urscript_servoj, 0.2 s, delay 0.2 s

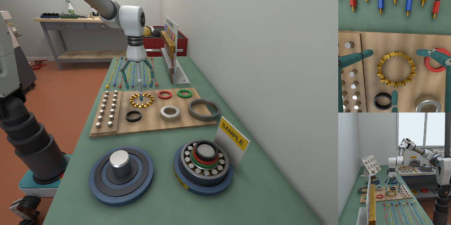R joints 126 5 -121 98 120 -62 96, 557 83 908, 0 1 -100, 94 -34 0, 124, tips 0 -63 199, 55 31 199, -69 40 200. Torso joints 285. Base. Camera 657 -576 1270, 5 80 -60, 100 -4 3
servoj([2.1930, 0.0884, -2.1091, 1.7100, 2.0968, -1.0778, 1.6826])
rq_move(73)
set_thumb([0.000, -0.063, 0.199])
set_index([0.055, 0.031, 0.199])
set_middle([-0.069, 0.040, 0.200])
set_torso([0.285])
set_base([0.000, 0.000, 0.0000])

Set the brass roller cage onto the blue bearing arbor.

servoj([2.1616, 0.1003, -2.1616, 1.7225, 2.0614, -1.0271, 1.6822])
rq_move(74)
set_thumb([0.000, -0.062, 0.199])
set_index([0.054, 0.031, 0.199])
set_middle([-0.070, 0.041, 0.200])
set_base([0.000, 0.000, -0.0001])
